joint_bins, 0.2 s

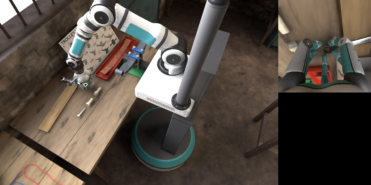R joints -17 54 97 1 33 82, 565 162 872, -5 0 -100, 41 -91 -2, 39, tips 0 -24 148, 27 -9 146, 17 23 147, -17 24 147, -28 -9 148. Torso joints 811. Base. Camera -76 649 1923, 24 -48 -85, -90 -44 0

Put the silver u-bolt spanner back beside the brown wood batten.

128 128 128 128 128 128 47 128 129 128 128 128 128 128 128 128 131 124 128 132 130 128 128 128 128 128
